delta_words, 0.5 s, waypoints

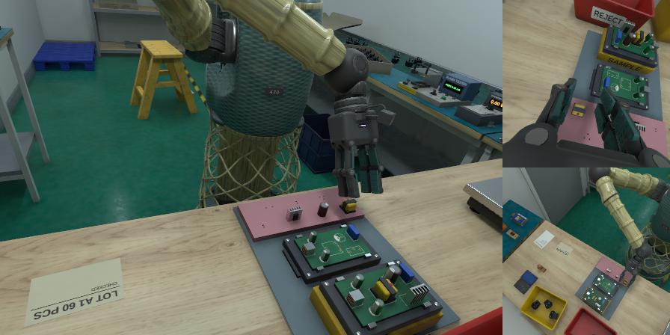R 256 349 488, 21 81 -54, -93 0 -36, 44. Camera 441, 6 56 83, 99 -11 0

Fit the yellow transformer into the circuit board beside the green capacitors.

R right 1 down 33 away 5 tipaway 0
